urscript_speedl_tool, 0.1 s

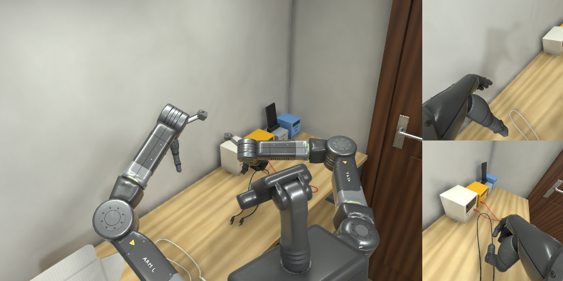R 86 859 1177, -26 94 23, 69 1 72, 8, tips 17 30 106, 18 63 108, 7 43 74, -10 40 66, -22 39 60. L -179 649 967, 0 100 0, 54 0 -84, 96, tips 15 12 123, 21 -106 124, 4 -106 125, -13 -107 122, -28 -104 102. Base. Camera 1012, -4 52 86, 100 7 0

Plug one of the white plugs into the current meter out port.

speedl(in_tool([-0.009, -0.106, 0.040, 0.28, -0.44, -0.55]), a=5) # right
rq_move(234) # right
set_thumb([0.000, 0.000, 0.000]) # right
set_index([0.000, 0.000, 0.000]) # right
set_middle([0.000, 0.000, 0.000]) # right
set_ring([0.000, 0.000, 0.000]) # right
set_little([0.000, 0.000, 0.000]) # right
speedl(in_tool([0.000, 0.000, 0.000, 0.00, 0.00, 0.00]), a=5) # left
rq_move(0) # left
set_thumb([0.000, 0.000, 0.000]) # left
set_index([0.000, 0.000, 0.000]) # left
set_middle([0.000, 0.000, 0.000]) # left
set_ring([0.000, 0.000, 0.000]) # left
set_little([0.000, 0.000, 0.000]) # left
set_base([0.000, 0.000, 0.00])
